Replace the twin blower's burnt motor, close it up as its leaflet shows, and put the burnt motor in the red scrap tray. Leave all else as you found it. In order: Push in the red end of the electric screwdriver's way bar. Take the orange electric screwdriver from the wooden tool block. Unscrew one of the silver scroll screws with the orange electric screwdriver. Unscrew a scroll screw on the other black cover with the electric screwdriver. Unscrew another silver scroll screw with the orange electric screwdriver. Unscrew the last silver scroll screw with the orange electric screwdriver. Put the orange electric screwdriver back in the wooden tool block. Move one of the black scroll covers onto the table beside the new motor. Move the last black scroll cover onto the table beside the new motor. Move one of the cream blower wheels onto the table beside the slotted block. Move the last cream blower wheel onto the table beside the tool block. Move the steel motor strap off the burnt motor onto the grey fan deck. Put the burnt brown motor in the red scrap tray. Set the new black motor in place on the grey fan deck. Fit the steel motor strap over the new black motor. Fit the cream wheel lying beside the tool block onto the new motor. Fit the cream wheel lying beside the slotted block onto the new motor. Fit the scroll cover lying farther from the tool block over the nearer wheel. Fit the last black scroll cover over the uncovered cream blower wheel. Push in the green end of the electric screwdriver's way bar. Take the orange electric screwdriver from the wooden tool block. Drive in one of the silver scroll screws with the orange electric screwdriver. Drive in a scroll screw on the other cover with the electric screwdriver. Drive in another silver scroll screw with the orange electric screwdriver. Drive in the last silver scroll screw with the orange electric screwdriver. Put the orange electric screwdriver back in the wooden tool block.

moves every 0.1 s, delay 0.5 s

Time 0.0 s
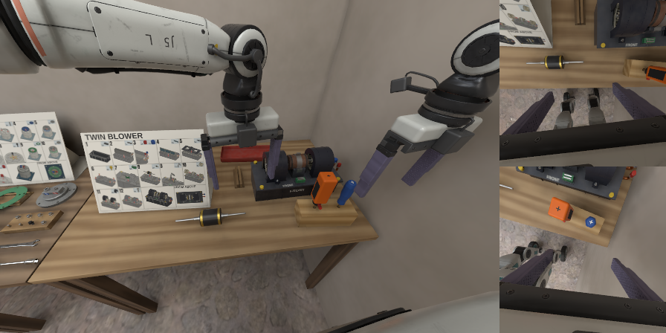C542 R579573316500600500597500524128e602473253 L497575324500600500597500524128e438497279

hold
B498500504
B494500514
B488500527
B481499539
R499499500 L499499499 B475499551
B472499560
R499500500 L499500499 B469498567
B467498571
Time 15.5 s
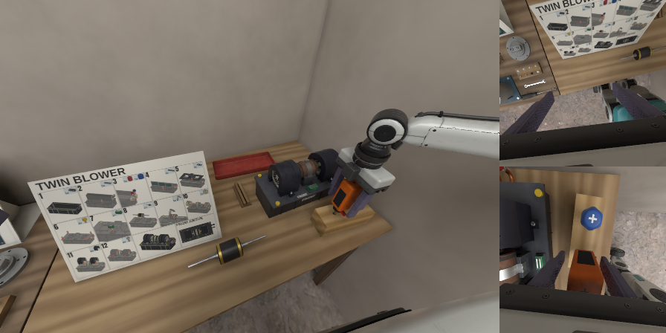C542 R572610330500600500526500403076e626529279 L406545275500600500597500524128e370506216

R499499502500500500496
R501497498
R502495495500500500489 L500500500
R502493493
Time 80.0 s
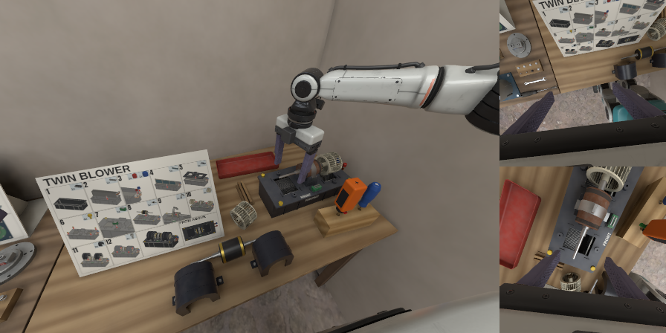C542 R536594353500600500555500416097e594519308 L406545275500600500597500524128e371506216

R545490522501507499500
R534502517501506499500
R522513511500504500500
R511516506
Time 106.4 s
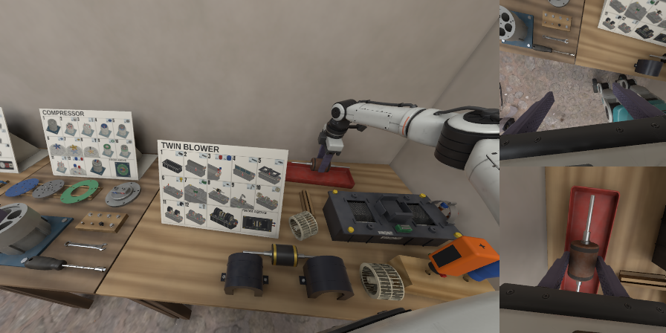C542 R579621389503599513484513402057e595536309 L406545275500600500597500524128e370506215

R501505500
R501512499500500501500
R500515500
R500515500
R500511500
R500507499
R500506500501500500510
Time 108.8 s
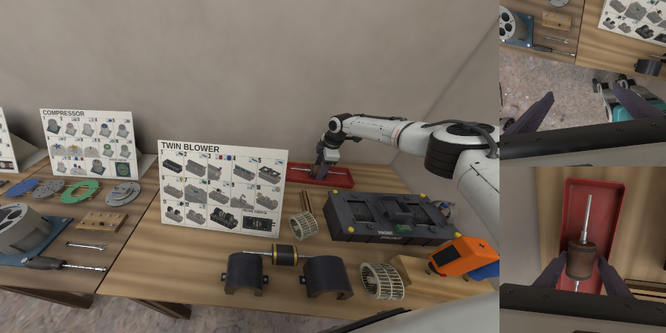C542 R580632390502599515483515403068e594542310 L406545275500600500597500524128e370506216

R479468484e510477495
R472471479
R468476476
R466479475499500500500
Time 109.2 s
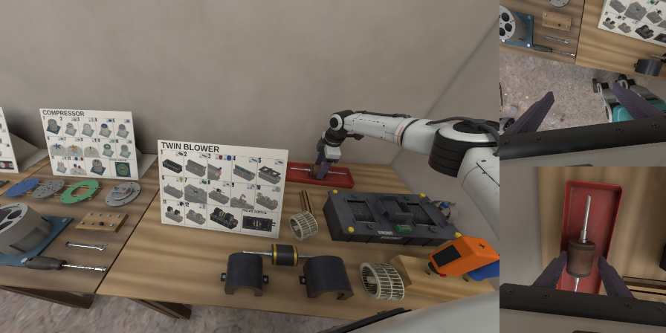C542 R579628389502599514483514403067e595540309 L406545275500600500597500524128e370506216

R467480475
R470482477
R475485482e497489500
R482490488
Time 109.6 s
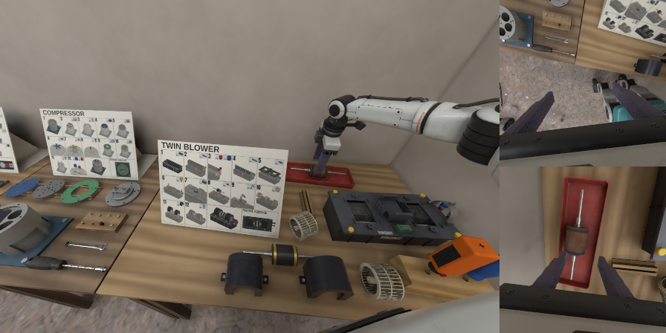C542 R570614383502599515483515403067e600531307 L406545275500600500597500524128e370506216

R489494492
hold
hold
R500500500
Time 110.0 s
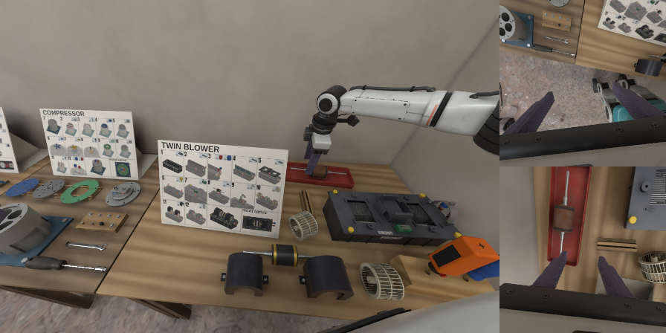C542 R556605372503599514483515403067e602527305 L406545275500600500597500524128e371506216

hold
hold
hold
hold
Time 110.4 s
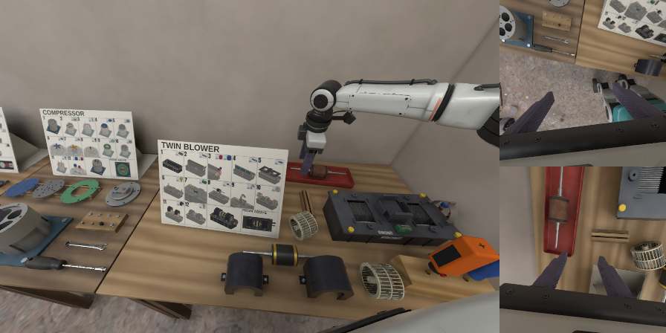C542 R551602368503599514483514403067e601524305 L406545275500600500597500524128e371506216

R500500501
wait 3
B499500495
B495500482
B490500465
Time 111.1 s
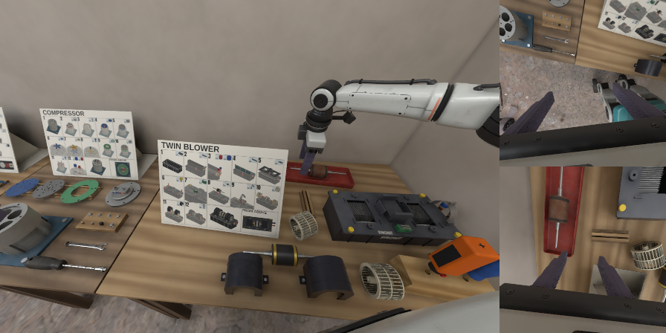C542 R551602369502599514483514403067e600524305 L406545275500600500597500524128e370506216

R502500499 L502499500 B486501450
B484501442
R501500499 B483501442
B485500449
B490500463
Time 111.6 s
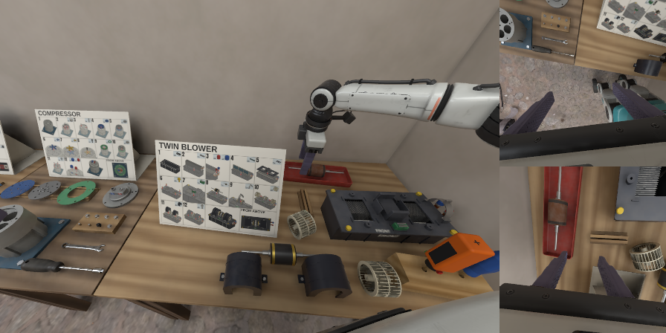C542 R551602368503599514483514402067e601524305 L406545275500600500597500524128e371506215

R499500501 B495500481
L498501501
R497500501 L498501500
hold
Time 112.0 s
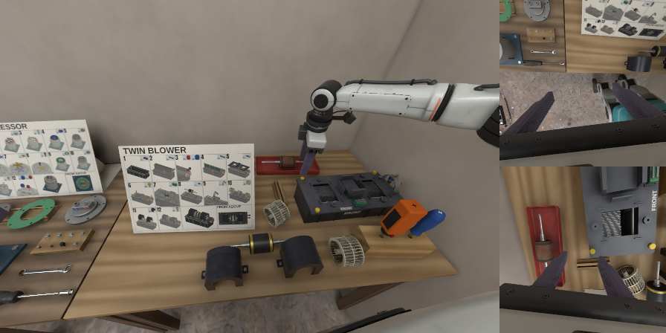C542 R551602368502599514483514402067e601524305 L406545276500600500597500524128e371506216

hold
hold
hold
hold
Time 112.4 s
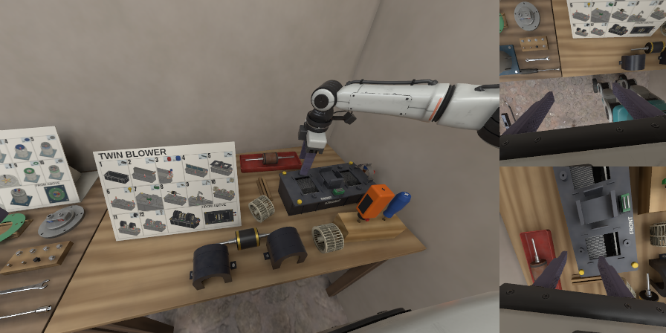C542 R551602368502599514483514403067e601524305 L406545276500600500597500524128e371506216

R498500498499497500500
R496501495499493499500
R494502492498488498500
R492502489498484498500
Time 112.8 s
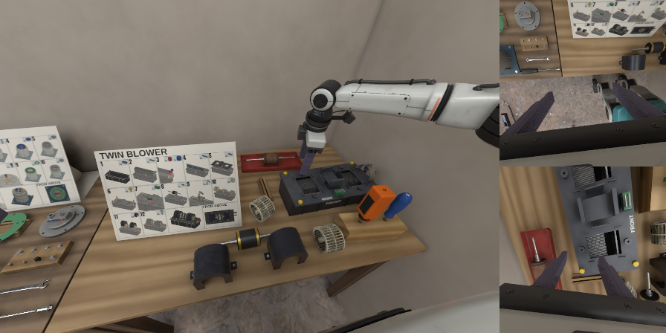C542 R550602369502599514483514403067e600524305 L406545275500600500597500524128e370506216

R491502488497482498500
R492502488497482497500
R492503488497482497500
R492503488497482498503
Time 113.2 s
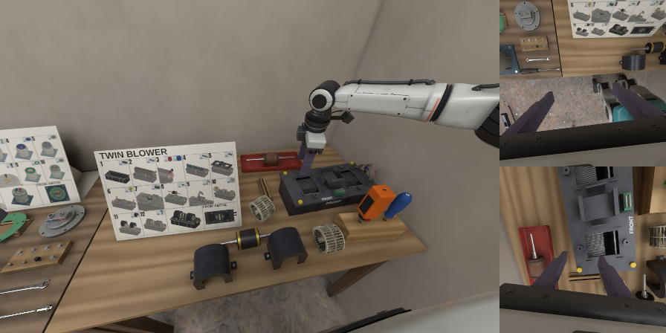C542 R549602367502599513490513401067e600524306 L406545275500600500597500524128e370506216

R491502488497482498500e497497501
R491502489497483498500
R491502489497483498500
R492502488497482497500
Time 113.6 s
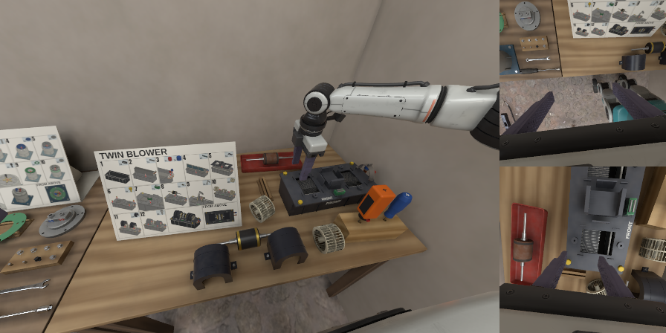C542 R545603362503600509518509402067e599524306 L406545275500600500597500524128e370506216

R492502488497482497500
R492502488497483498500
R491502488497483498500
R492502488497482498500
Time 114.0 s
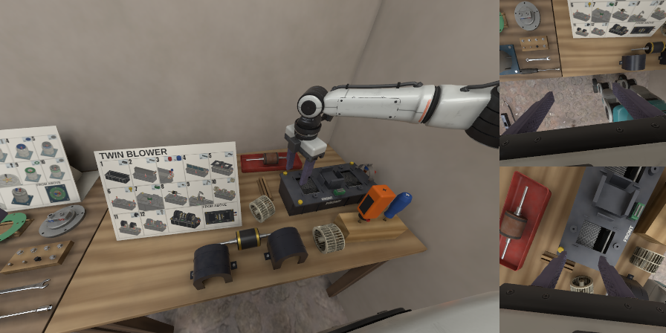C541 R542604357504600506544503410070e597524307 L406545275500600500597500524128e371506216

R492503488497482498500e493497503
R492503489497483497500
R492502489497483497500
R492502489497482498500
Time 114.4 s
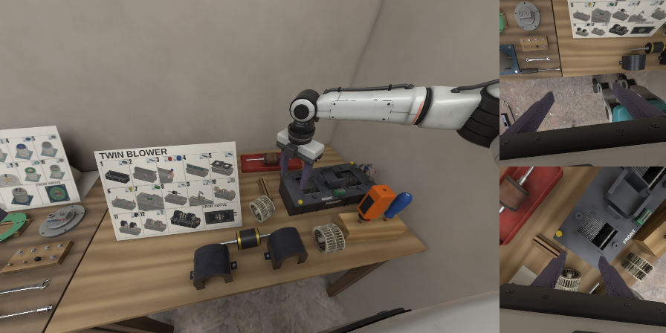C542 R538605352507600503567498425070e595524308 L406545275500600500597500524128e371506216

R492502489497482498500
R492502488497482498500
R492502488498482498500
R492502489498483497500
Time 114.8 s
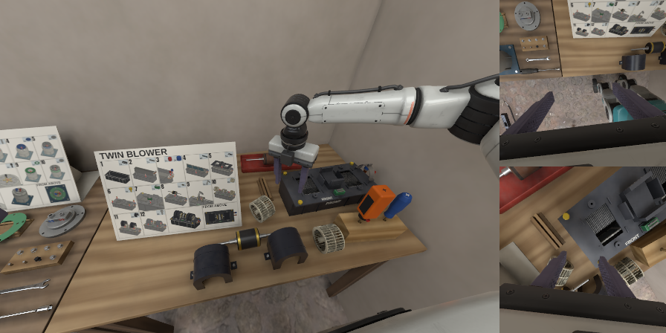C541 R534606346510599501584492447070e592524310 L406545276500600500597500524128e370506216

R492502489498483497500
R491502489499482498500e490497503
R491502490500482498500e491494502
R492502490501482497503e492496502
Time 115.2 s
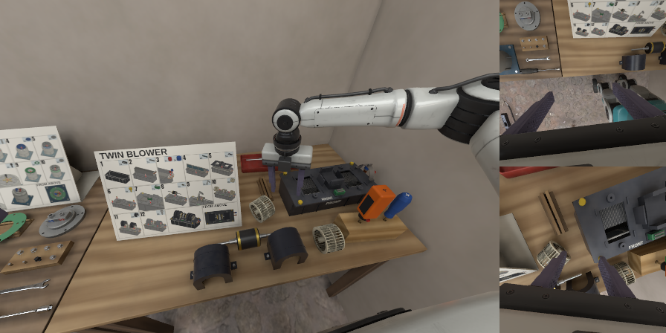C542 R531607341513599500595487473070e589524311 L406545275500600500597500524128e371506216

R492502490501482497500
R492502491501483497500
R491502491502483498500
R491502490503482498500
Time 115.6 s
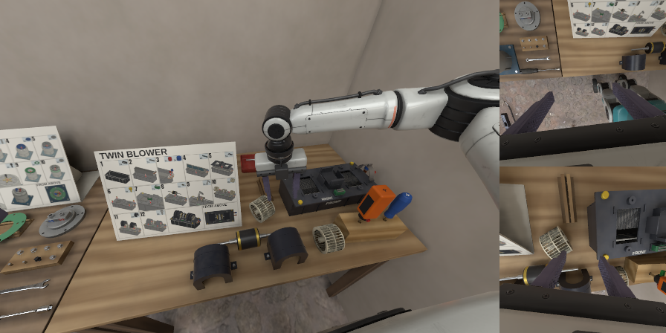C542 R527608337517599502599483500070e585524313 L406545275500600500597500524128e370506216

R491502490503482498500
R491502491503483498500
R491502491503483498500
R491502491503482497500
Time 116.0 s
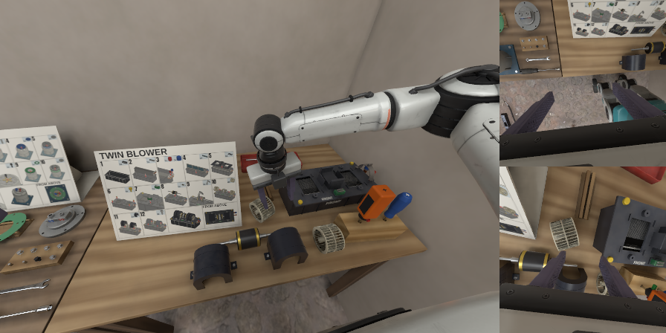C542 R523609332520598509594478526073e581523314 L406545275500600500597500524128e370506216

R491502490502482497500e489494501
R491502490502483498500
R490502491503483498500
R491502491503482498500
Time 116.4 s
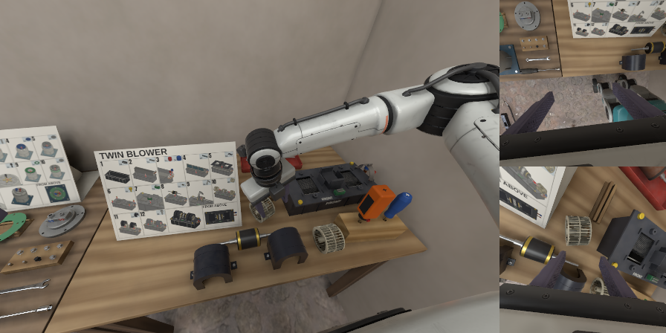C542 R519610328519596520583474549073e578522315 L406545275500600500597500524128e371506216

R490502490502482498500
R490502490502483498500
R490502490503483498500
R490502490503482498500
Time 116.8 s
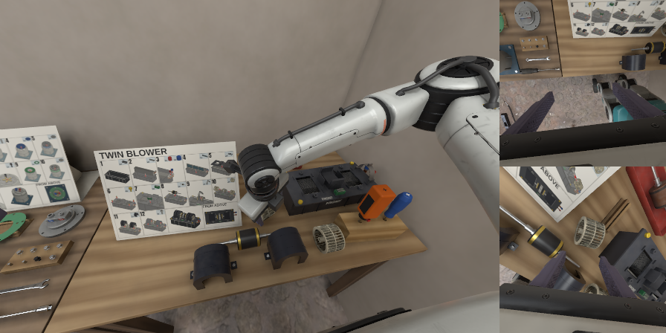C542 R515610324516595528565468569073e574520315 L406545275500600500597500524128e371506216

R490502490503482497500
R489502490503482497503
R489502490503482498500e490495500
R490502489502483498500
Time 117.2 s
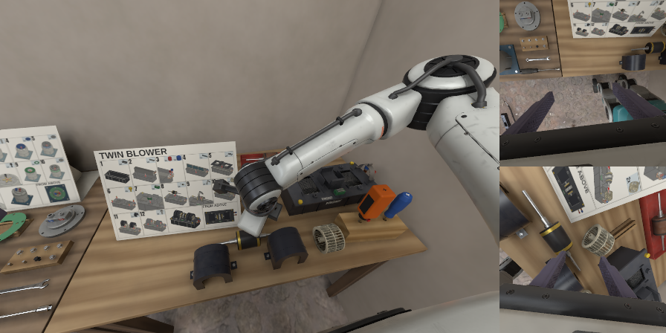C542 R510611320511593536543463582073e570520316 L406545275500600500597500524128e371506216

R490503489502483498500
R490506490503483498500
R492513491502485498500
R493520493501489499500
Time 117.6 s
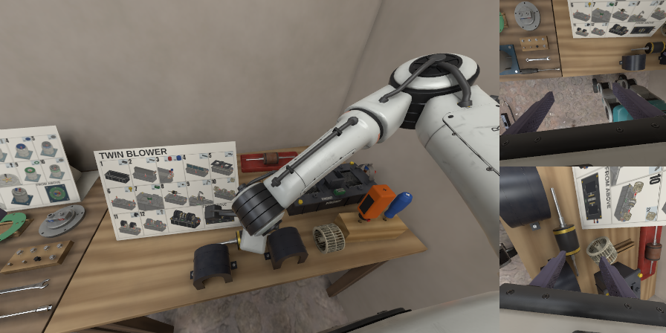C542 R506612315503591542517458589073e565520316 L406545275500600500597500524128e371506216

R496519496501494500500
R499514499
R500507500
hold
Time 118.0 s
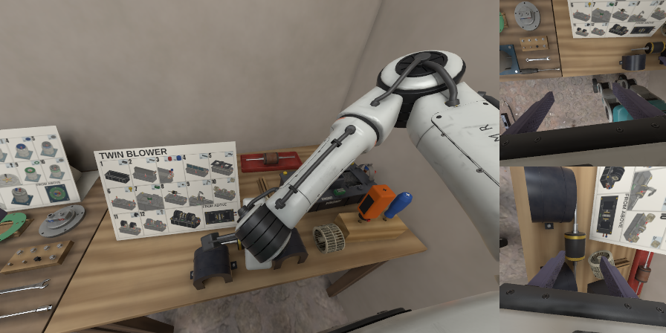C542 R501615311495589546492454588076e560519316 L406545275500600500597500524128e371506216

hold
R500505502
R499510505
R499517509500501500500
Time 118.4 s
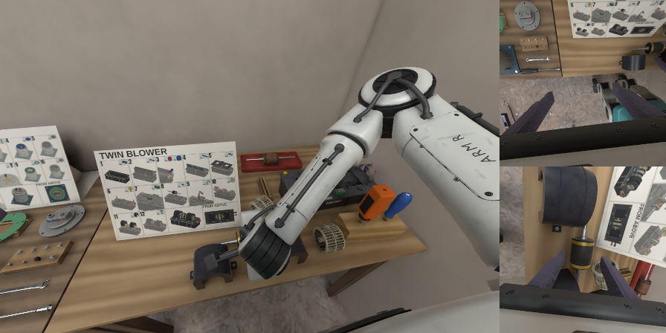C542 R500622309492588546485453587076e557524317 L406545275500600500597500524128e371506216

R498521510e495510501
R498519508e496508501
R499512506e498508500
R500506503
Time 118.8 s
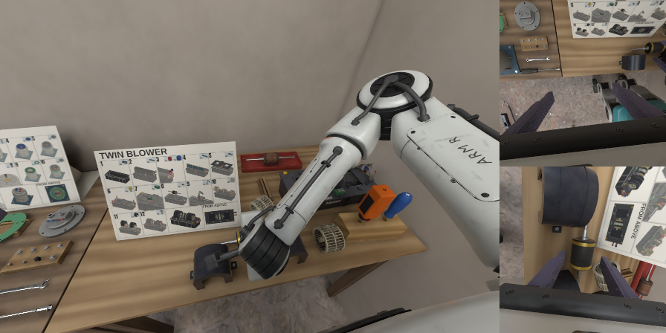C541 R500624310492588546485453587076e557525318 L406545276500600500597500524128e371506216

hold
hold
R500499500500501500460
R500499500500501499460
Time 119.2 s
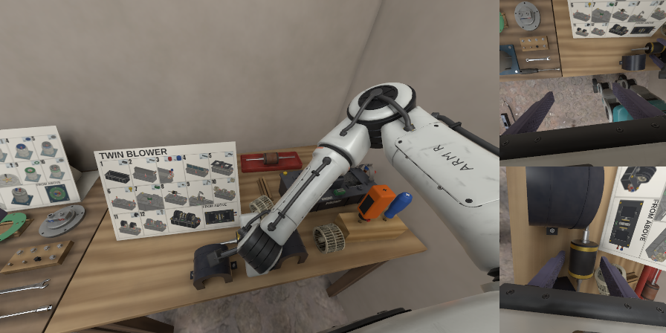C542 R499632314492588546486453587076e556530318 L406545275500600500597500524128e371506216

R500500500500500500460
hold
R500500500500500500500
R500500500500500500460
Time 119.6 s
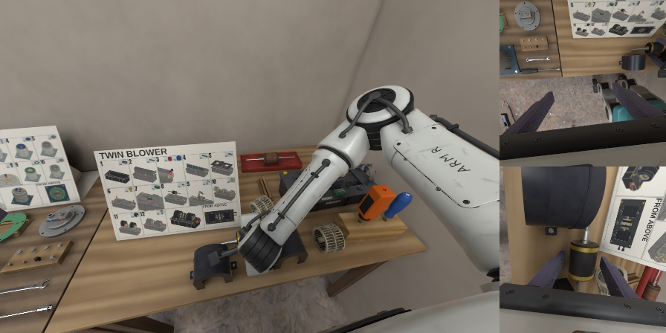C542 R499632314492588546486453587076e556531318 L406545275500600500597500524128e371506216

R500499500500500500490
R500493500500500500490
R500485500500500500490
R498472501
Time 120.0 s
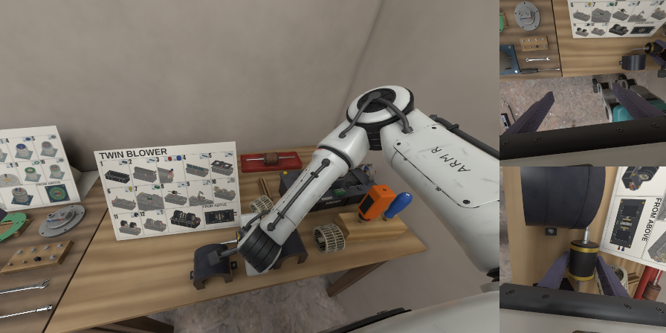C542 R499632314492588546486453587059e556531318 L406545275500600500597500524128e370506216

R499463499
R500468500
R500479500
R500490500
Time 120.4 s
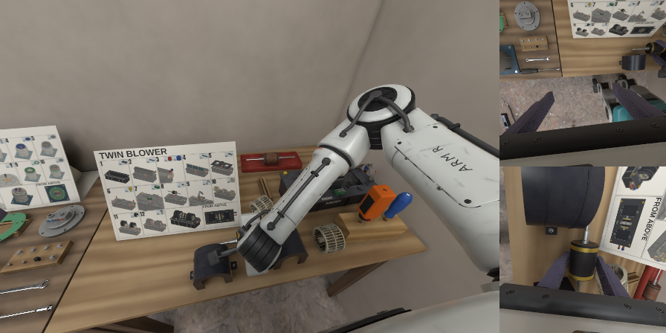C542 R499631314493589546486454588058e556530318 L406545275500600500597500524128e371506216

hold
hold
hold
hold
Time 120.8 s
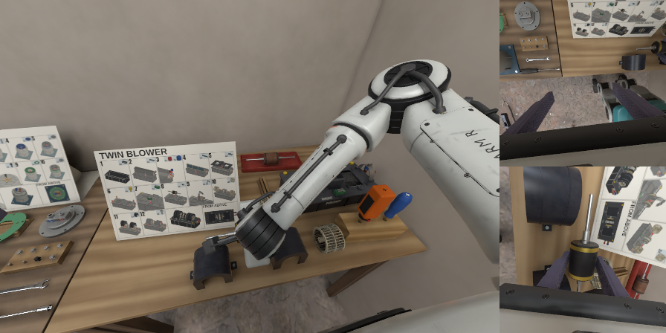C542 R499619314493589546486454588058e559522317 L406545275500600500597500524128e371506216

R500493500
R500486499
R500476499e504481495
R499468499e505477493
R499464500e509476492
R500466500e510479492
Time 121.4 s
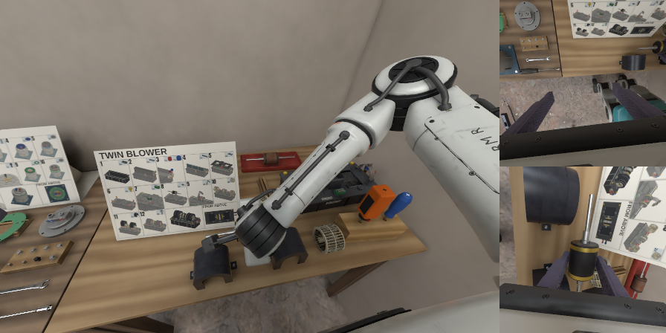C542 R499617314493589546486453587058e560521317 L406545275500600500597500524128e371506216

R500474500e508485494
R500484500e504491496
R500492500e501496498
Re500498499
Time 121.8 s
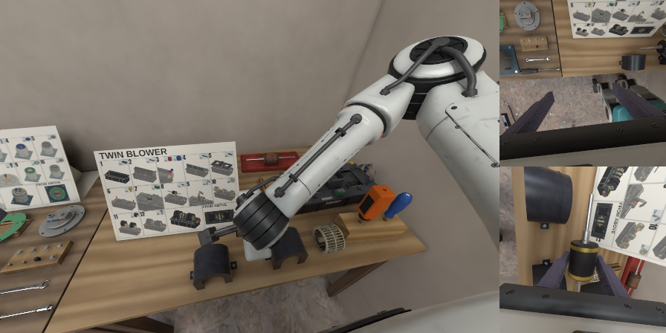C542 R499608314493589546486454587058e562514315 L406545275500600500597500524128e371506216

hold
hold
B500500499
B503500489
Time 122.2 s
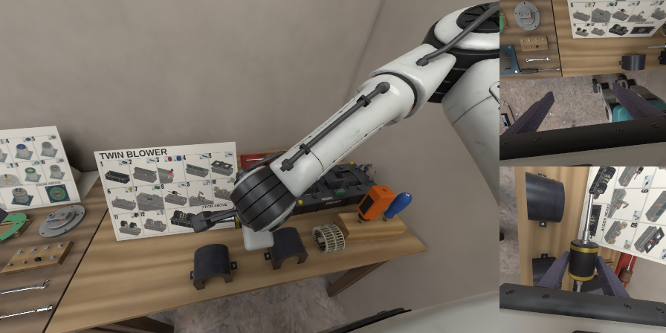C542 R499598314493589546486454587058e566507313 L406545275500600500597500524128e370506216

B507500473
R501498501 B510500460
L501500502 B510500460
R501498499 B507500472
hold
R499497498 L499500497
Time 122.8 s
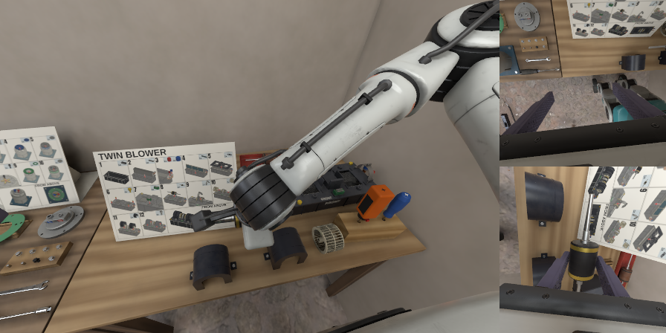C541 R499598314493588546486453587058e566507313 L406545276500600500597500524128e371506216

hold
hold
R500498500
hold
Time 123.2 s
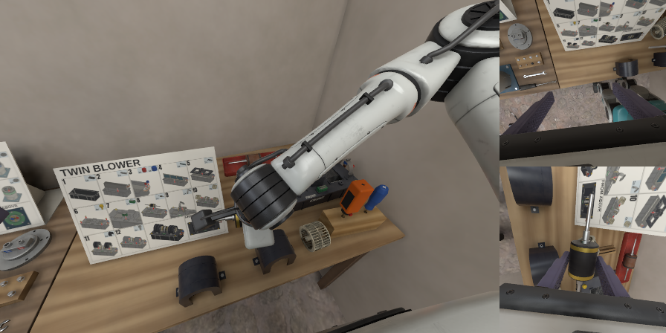C542 R499598314493589546486454588058e566507312 L406545276500600500597500524128e370506215

hold
R503497501500503500500
R506497504499508501500
R510497508499513502500
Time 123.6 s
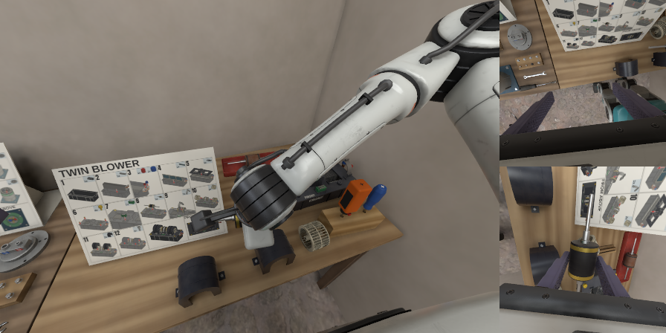C542 R499598314493588546486453587058e566507312 L406545275500600500597500524128e371506216

R513497510498516502500
R515497510498517501500
R514497510498518502500
R514497510498518502500
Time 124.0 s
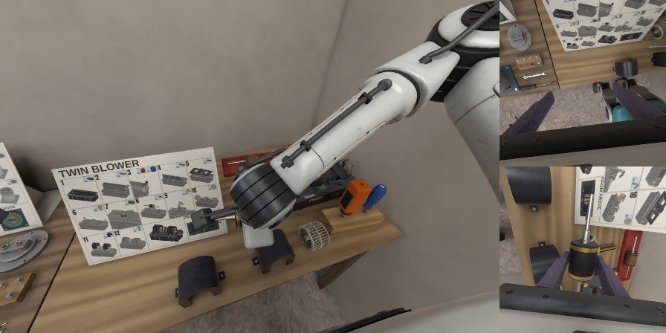C542 R500598315494589546489454588058e566507312 L406545275500600500597500524128e370506216

R514497510498518502500
R514497509498517502500
R514496510498517501500e507499498
R514496510498518501500e506499498
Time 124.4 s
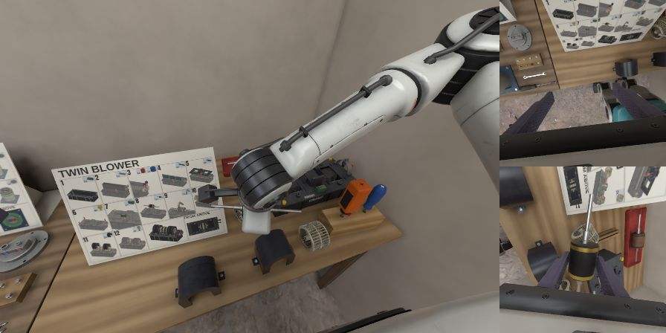C542 R505597319503590543513457589058e569508312 L406545275500600500597500524128e370506216

R513497510498518502500e508499498
R513497509498518502500
R513496509498518502500
R513497509498517502500
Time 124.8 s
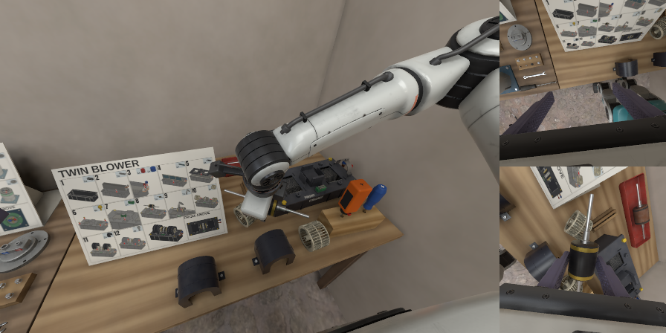C542 R512597323511592537538462584058e574510312 L406545275500600500597500524128e370506216

R513497509498517501500
R513496509498518501500
R513496509498518502500
R512496509498517502500
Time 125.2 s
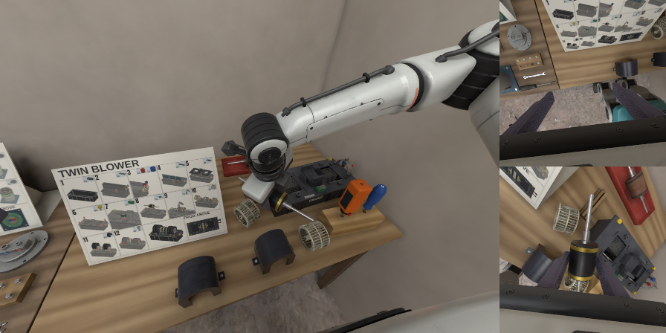C542 R518596328518594529561466572058e577510311 L406545275500600500597500524128e370506216

R512497510498517502500e506501498
R512497510498518502500e506500498
R512496510499518502500e507501498
R513496510500518502500e507501498
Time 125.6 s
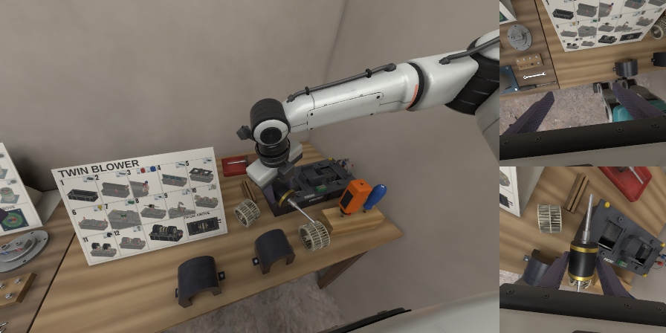C542 R524596332522595520579470553058e581512311 L406545275500600500597500524128e370506216

R512497509500518502500e507502498
R512497510500518502500e507502498
R512496510501517502500e508501497
R511496510501517503500e510501496
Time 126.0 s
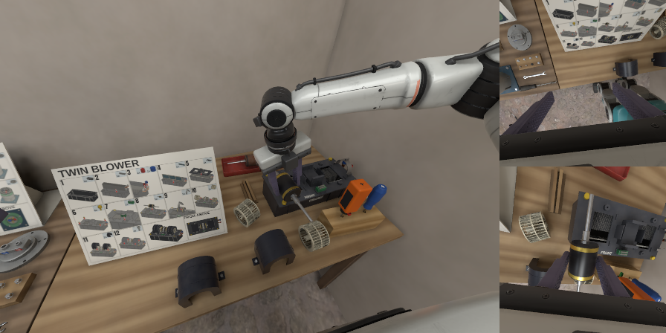C542 R530596337523597510592475530058e584513310 L406545275500600500597500524128e371506216

R511496511502518503500e509501496
R511496511502518502500e508502497
R511496510502517502500e508501497
R511496510502517503500e508500496
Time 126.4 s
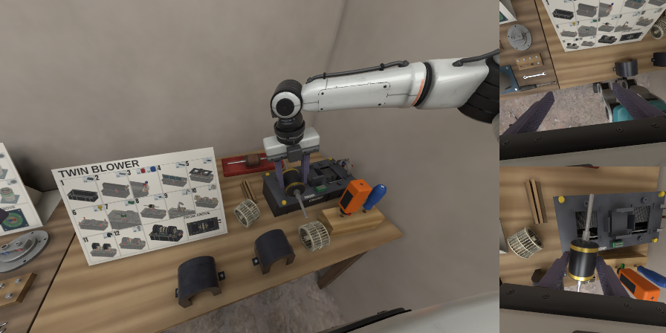C542 R535595341521598503598478504058e588514309 L406545275500600500597500524128e370506216

R511497511502518503500e508501496
R512496512502518503500e507501497
R511496511501518503500e507501497
R512496510501518502500e506501497
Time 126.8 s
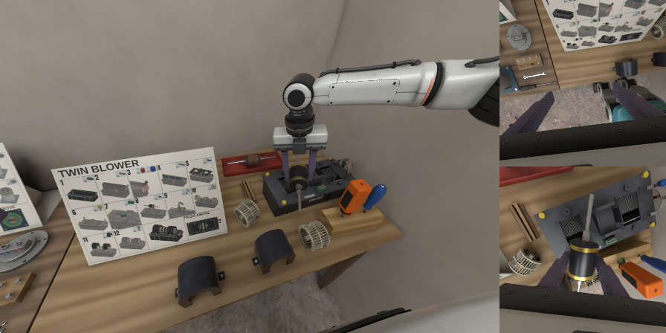C542 R541595346518598500596483476058e592515308 L406545275500600500597500524128e370506216

R511496511502517502500e506502497
R511496511502517503500e507501496
R511497511502518503500e507501496
R512496512502518502500e505501497
